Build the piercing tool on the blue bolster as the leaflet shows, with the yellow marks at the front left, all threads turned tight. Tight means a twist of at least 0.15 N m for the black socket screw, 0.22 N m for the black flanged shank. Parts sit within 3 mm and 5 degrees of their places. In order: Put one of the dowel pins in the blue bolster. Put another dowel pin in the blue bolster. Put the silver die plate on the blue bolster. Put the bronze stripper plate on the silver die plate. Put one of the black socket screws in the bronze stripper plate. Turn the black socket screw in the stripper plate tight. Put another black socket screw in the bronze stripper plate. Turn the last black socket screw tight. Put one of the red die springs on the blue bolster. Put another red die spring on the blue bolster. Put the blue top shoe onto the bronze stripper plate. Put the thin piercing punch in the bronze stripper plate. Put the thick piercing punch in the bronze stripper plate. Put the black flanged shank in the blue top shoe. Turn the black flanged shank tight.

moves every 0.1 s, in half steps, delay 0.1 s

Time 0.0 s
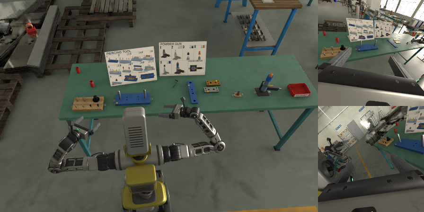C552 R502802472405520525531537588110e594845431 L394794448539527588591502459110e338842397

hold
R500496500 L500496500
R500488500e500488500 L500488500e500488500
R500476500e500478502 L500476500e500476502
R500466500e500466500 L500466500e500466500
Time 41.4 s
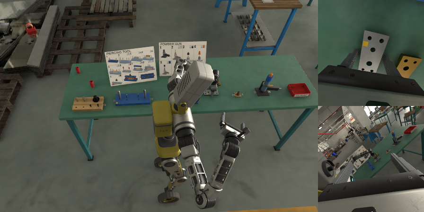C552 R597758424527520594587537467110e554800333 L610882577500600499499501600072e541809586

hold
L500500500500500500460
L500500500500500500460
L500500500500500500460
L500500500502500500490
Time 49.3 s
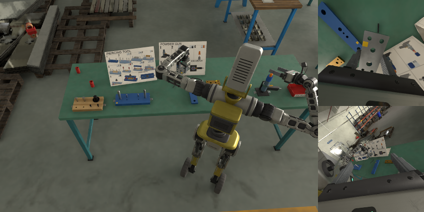C552 R681758518437520575576537554110e734800432 L546842605501600500433500574056e502791548

L405496445500512500500
L405494445500512502500e482450414
L405492445500512502500
L405494447500512500500
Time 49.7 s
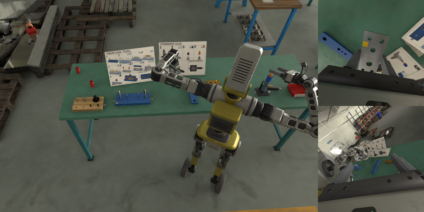C552 R681758518437520575576537554110e734800432 L525842594501600500442500581056e495777528

L405494447500512500500
L405494447500512502500
L405494445500512502500
L405494445500512500500
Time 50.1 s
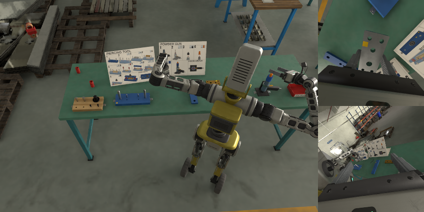C552 R681758518437520575576537554110e734800432 L504842582501600500449500586056e495770512

L405494447500514500500
L405494447500514502500
L407494447500512502500
L407494445500512502500
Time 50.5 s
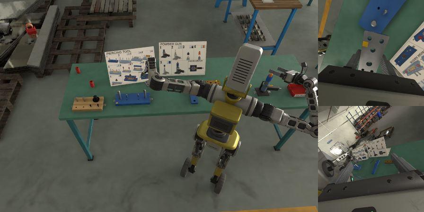C552 R681758518437520575576537554110e734800432 L483842570501600500458500591056e496770501

L405494447500512502500
L405498447500514500500
L409508447500518500500
L414522450500522502500
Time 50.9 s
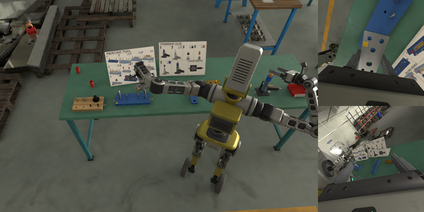C552 R681758518437520575576537554110e734800432 L462842559501600500467500594056e495772496

L428540459500528502500
L445552471500530502500
L463556488500526502500
L478550500500520502500
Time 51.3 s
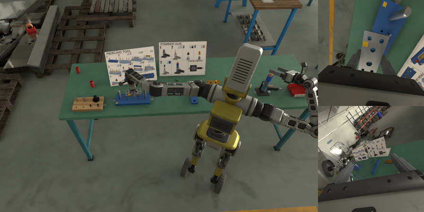C552 R681758518437520575576537554110e734800432 L446851549501600500486500599056e494780497

L491534509500512502500
L497518512
L501506510
hold
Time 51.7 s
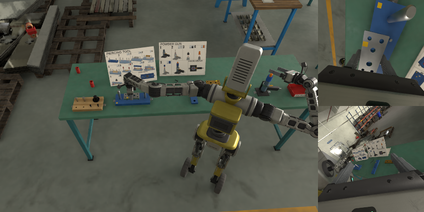C552 R681758518437520575576537554110e734800432 L443860550500600500496500600056e492786501

L502494500
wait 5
L502494500
hold
hold
hold
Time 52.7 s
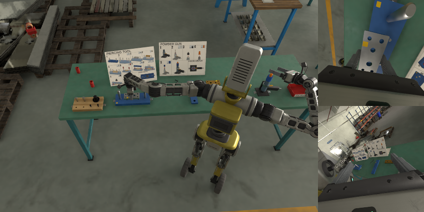C552 R681758518437520575576537554110e734800432 L443861551500600500495500600056e492786502

L501498514
L499506528500500498500
L500512540
L498512538
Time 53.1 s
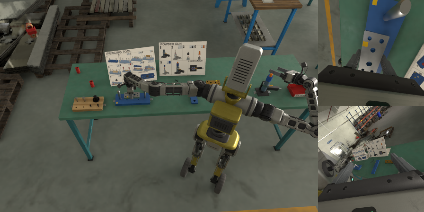C552 R681758518437520575576537554110e734800431 L443862555501600500495500600056e492787505

L500512524
L501512510
L500512500
L500508500500502500500
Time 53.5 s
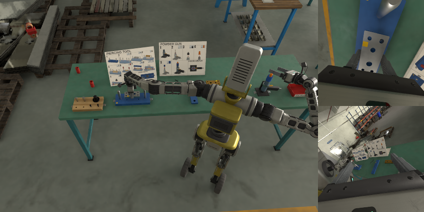C552 R681758518437520575576537554110e734800432 L443866560501600500495500600056e492790511

hold
hold
hold
L502506500
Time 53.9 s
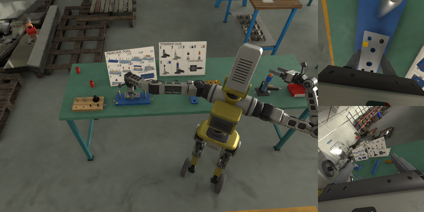C552 R681758518437520575576537554110e734800432 L442868560501600500496500600056e492791512

L502518500
L500526500
L500526500
L502520500
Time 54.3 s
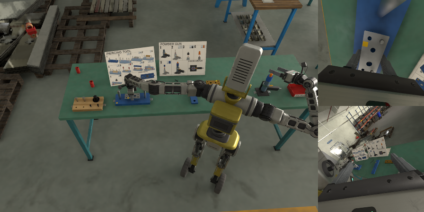C552 R681758518437520575576537554110e734800432 L442873560501600500496500600056e492793513

L502512500
hold
L500498500
hold
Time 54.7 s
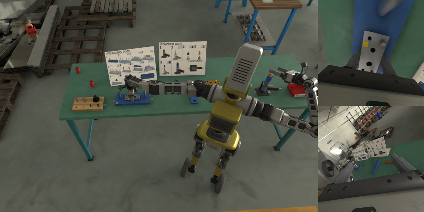C552 R681758518437520575576537554110e734800432 L443876560501600499496501600056e492795514

hold
L500500500500500500516
L500498500
hold
hold
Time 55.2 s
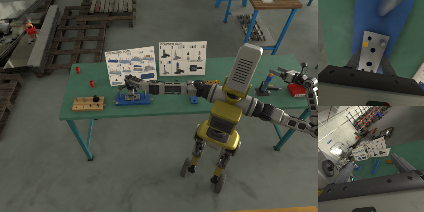C552 R681758518437520575576537554110e734800432 L443876560501600499496501600056e492795514

hold
hold
hold
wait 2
L500480500
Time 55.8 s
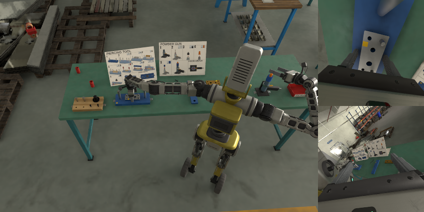C552 R681758518437520575576537554110e734800432 L443876560501600499496501600072e492795514

L500460500
L504446498
L510444499
L524458502
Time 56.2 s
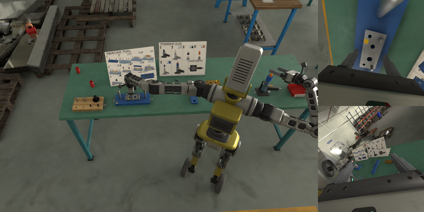C552 R681758518437520575576537554110e734800432 L443868560501600499496501600072e492792512

L542478504500500500512
L570490507
L592492509
L603492512
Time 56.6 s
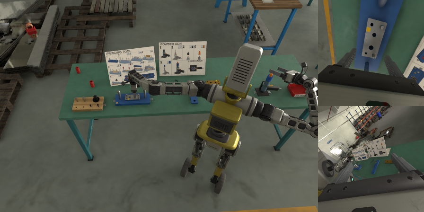C552 R681758518437520575576537554110e734800432 L452862560500600499496501600084e492786505

L607494512
L609496512
L609496512
L609496514
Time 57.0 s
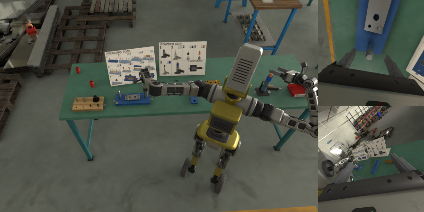C552 R681758518437520575576537554110e734800431 L475860563500600500496500600084e494780498

L609494516
L609496516
L607498516
L609498520
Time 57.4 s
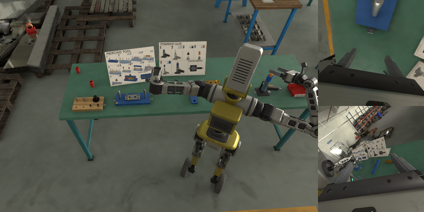C552 R681758518437520575576537554110e734800431 L499859566500600500496500600084e494776500

L606498522
L606500522
L606502524e496526568
L606502526
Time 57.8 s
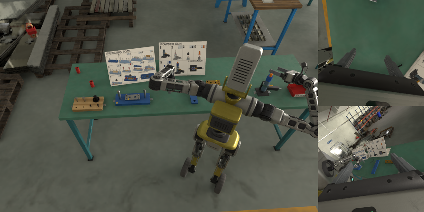C552 R681758518437520575576537554110e734800432 L522859571500600500496500600084e493777510

L606500530
L604502530
L604504530
L603506532
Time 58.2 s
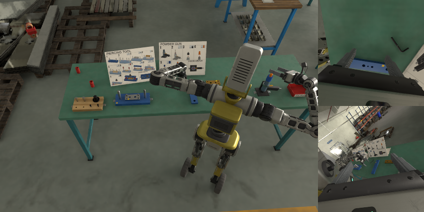C552 R681758518437520575576537554110e734800432 L545859577500600500496500600084e495784529

L603506534
L603506536
L603506538
L603506540
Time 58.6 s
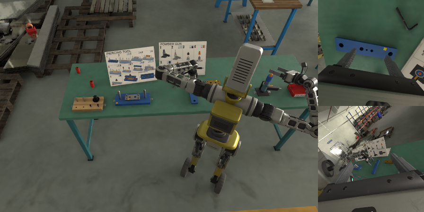C552 R681758518437520575576537554110e734800432 L568861584500600499496501600084e504794552

L601508542e583532580
L601510542e584526570
L601508542e593524563
L599508541e593522553
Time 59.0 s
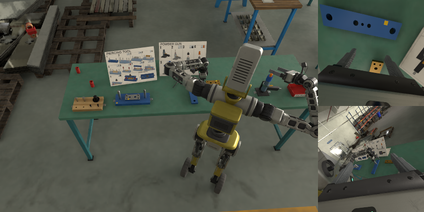C552 R681758518437520575576537554110e734800432 L590862593500600499496501600084e522802569

L597508541e594516545
L585510538502500500500
L571510533
L552520523
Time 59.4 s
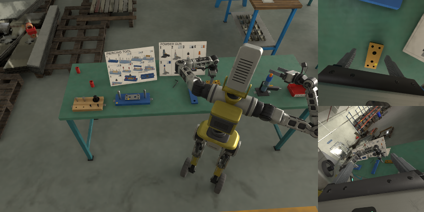C552 R682758518437520575576537554110e734800432 L611864601500600499496501600084e542806579

L535530515
L515532507
L506524503
L502514500
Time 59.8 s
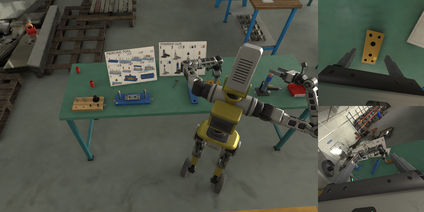C552 R682758518437520575576537554110e734800432 L619870605500600500496500600084e551809581

L500504500
hold
hold
L500514502
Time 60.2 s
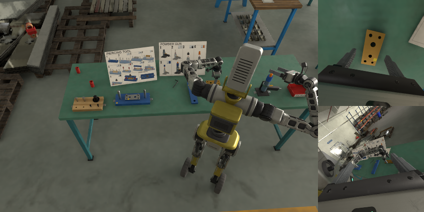C552 R681758518437520575576537554110e734800432 L619871605500600500496500600084e552810581

L500528504500498500489
L500538502
L500540502
L500534500
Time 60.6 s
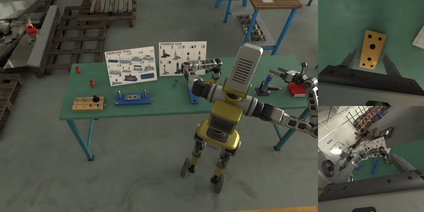C552 R681758518437520575576537554110e734800432 L619878605500600500495500600073e552812580

L500522500
L500512500
hold
hold
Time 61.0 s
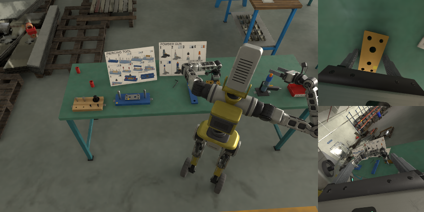C552 R681758518437520575576537554110e734800432 L619882606500600500495500600073e553814580

L500498500500500500460
L500498500500500500460
L500500500500500500460
L500500500500500500490
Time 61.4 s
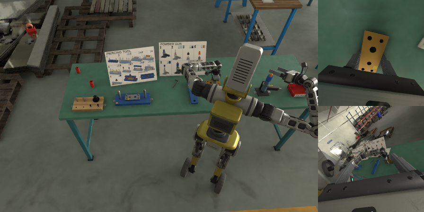C552 R681758518437520575576537554110e734800432 L619882606500600500495500600056e553814580

L500500500500500500490
L500500500500500500490
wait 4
L500480500
L500460500
L502438502
L500428500
L500440500
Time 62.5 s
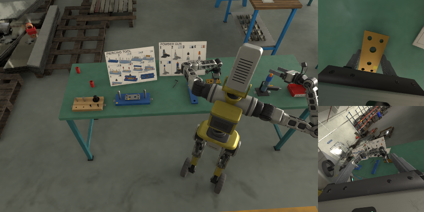C552 R681758518437520575576537554110e734800432 L619875605500600500495500600056e552812580

L500462500
L500482500e498488502
Le500490502
hold
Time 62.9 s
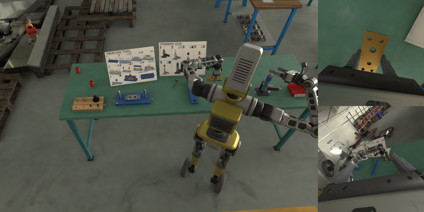C552 R681758518437520575576537554110e734800432 L619867606500600500495500600056e551808581

hold
hold
B497500496
B490500490
B482500483
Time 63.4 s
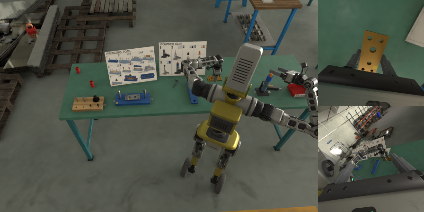C552 R682758517437520575576537553110e733800431 L620867605500600500496500600056e552808581

B475500476
L502494498 B468501470
B462502464
L500494498 B456502458
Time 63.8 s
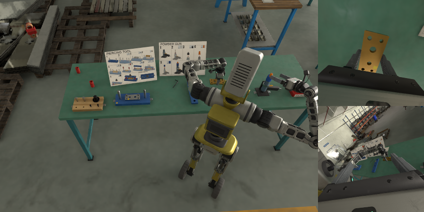C552 R679758501443520580580537547110e725800414 L625867594500600500504500600056e554808576

R498498496 B451502452
B446502447
L500494498 B441503443
R498500498 B437504439
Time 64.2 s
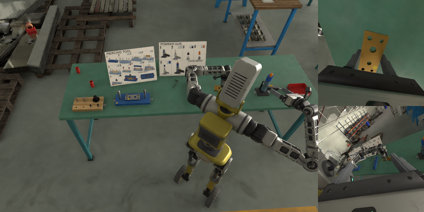C552 R671758471456520588586537535110e705800380 L631867571500600500519500598056e559808565

B434504436
R498500498 B432504433
B430505431
B428505430
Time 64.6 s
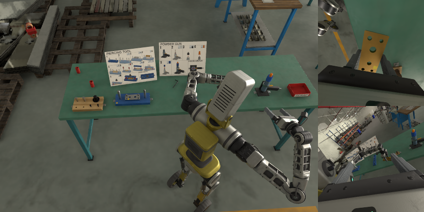C552 R653758434474520594591537517110e669801340 L634867540500600500538500593056e562808549

B428505430
B428504431
B430504432
B432504433
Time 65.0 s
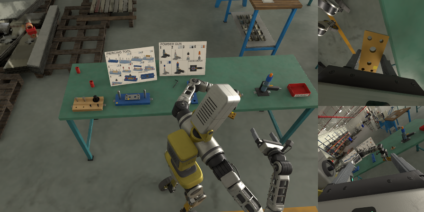C552 R626758400495520598593537498110e622801304 L630867508500600500556500583056e561808531

B434504435
L500496500 B437504439
B441503443
B445503447
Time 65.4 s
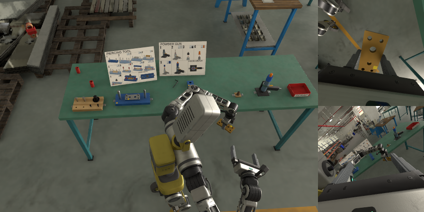C552 R596758374514520597591537480110e573801280 L620867479500600500571500570056e558808515

B450502452
R500500502 L500496502 B456502457
L500496502 B462501463
B468501469
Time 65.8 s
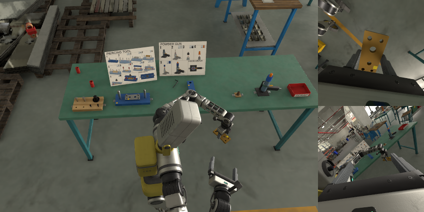C552 R571758360527520594587537467110e533801269 L610867460500600500580500559056e553808504

B475500476
B482500482
R502500502 L500496502 B489500489
B495500496
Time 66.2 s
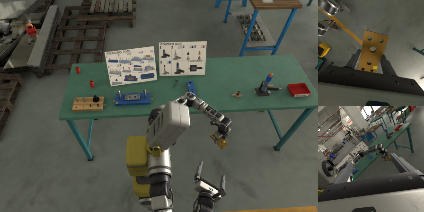C552 R559758354534520592585537461110e511801266 L604867451500600500584500554056e550808498

B494500503
B486500508
B474500512
B464500516
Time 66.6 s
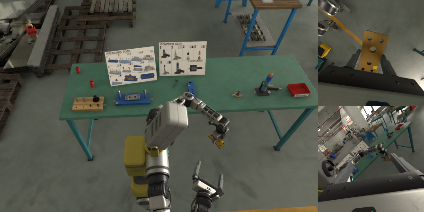C552 R556758355532520592585537462110e508800266 L599867453500600500584500555056e545808499

B455499520
B448499523
B442498526
L498494502 B438498529
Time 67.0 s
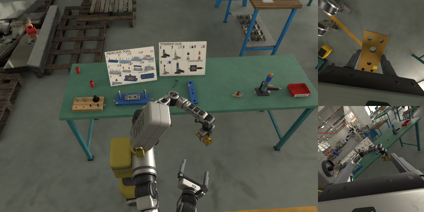C552 R537758358526520594587537468110e497800266 L575867459500600500580500560056e521808501

R498500500 B434498531
B433498531
B433498531
B434498530
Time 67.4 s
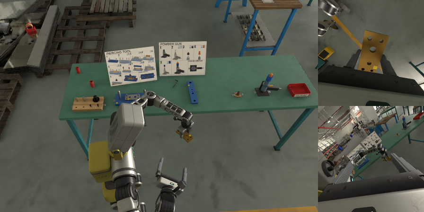C552 R511758361517520596590537476110e480800266 L539867465500600500574500567056e482808502

B437499529
B442499527
B448499525
B455499521
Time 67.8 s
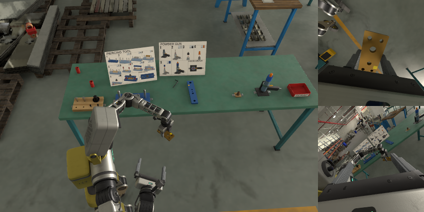C552 R487758362509520598592536484110e464800264 L506867467500600500568500573056e445808499

B463499517
R502500498 L502496498 B473499513
B483500508
B493500503
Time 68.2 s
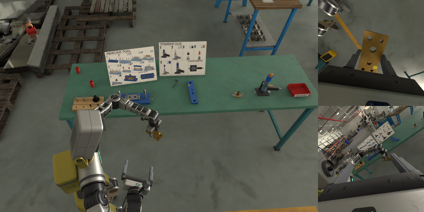C552 R474758360505520598592536488110e454800262 L488867467500600500564500577056e423808496

hold
hold
hold
hold
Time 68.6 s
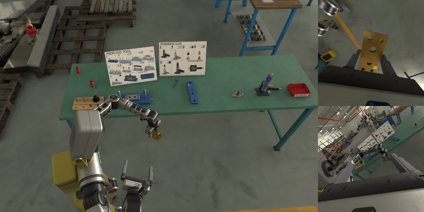C552 R474758360504520598592537488110e454800262 L488867467500600500564500577056e421808495

L498496500500456500500
L500496500500412500500
L500496500500396500500
L500494498500396500500
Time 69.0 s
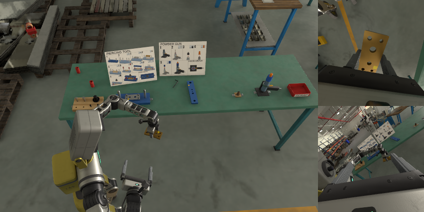C552 R474758360504520598592537488110e454800262 L487867467500600500527500596056e421809495

L500496498500396500500e498504500
L500496498500394500500
L500496500500394500500
L498496500500396500500
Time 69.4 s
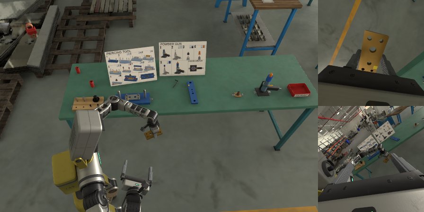C552 R474758360504520598592537488110e453800261 L487867467500600500450500587056e421810494

L500494500500396500500e500506498
L500494498500394500500
L500496500500394500500e500504498
L498496500500396500500
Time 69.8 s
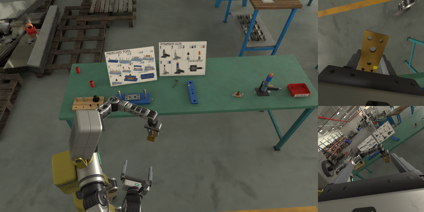C552 R474758360504520598592537488110e453800261 L487867467500600500403500525056e420812494

L500494500500394500500
L498496502500400500500
L491492515500434500500e489500507
L481486530500466500500e476488518
